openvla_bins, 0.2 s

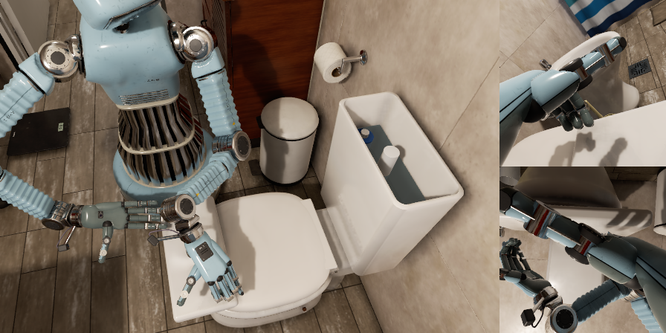R -332 163 1049, 58 -3 -82, 82 5 58, 108, tips 123 35 39, 29 204 87, 4 218 91, -20 206 88, -43 176 76. L -98 327 1014, -2 60 80, -62 -63 46, 0, tips 112 -93 55, 24 -101 125, 6 -111 125, -11 -116 122, -30 -152 106. Camera 1083, 1 -61 -80

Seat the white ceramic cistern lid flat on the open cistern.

124 107 152 152 136 113 255 128 128 128 128 128 128 128 128 128 128 128 128 128 128 128 122 148 116 122 142 138 1 128 128 128 128 128 128 128 128 128 128 128 128 128 128 128
